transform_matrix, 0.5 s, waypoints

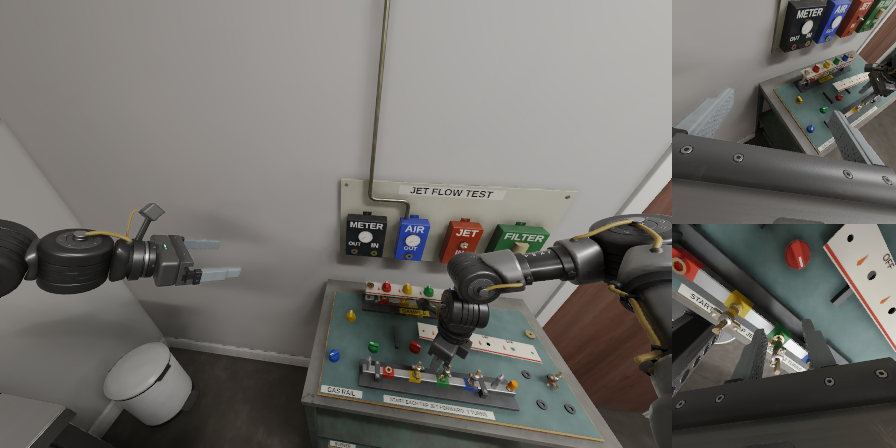R 398 -319 97, 0 0 -100, 63 -77 0, 41. L 536 182 386, 48 -73 -49, -83 -56 1, 110. Base. Camera 139 -11 713, 83 -11 -55, -14 -99 0
right matrix: 0.773 0.634 -0.003 0.398 0.634 -0.773 -0.004 -0.319 -0.005 0.001 -1.000 0.097; gripper: 0.041
left matrix: 0.284 -0.828 0.484 0.536 -0.397 -0.561 -0.726 0.182 0.873 0.014 -0.488 0.386; gripper: 0.110
base: 0.000 0.000 0.000

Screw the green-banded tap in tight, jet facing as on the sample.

right matrix: 0.776 0.631 -0.001 0.390 0.631 -0.776 -0.003 -0.361 -0.003 0.002 -1.000 0.097
left matrix: 0.284 -0.828 0.483 0.535 -0.398 -0.560 -0.726 0.181 0.872 0.014 -0.489 0.387
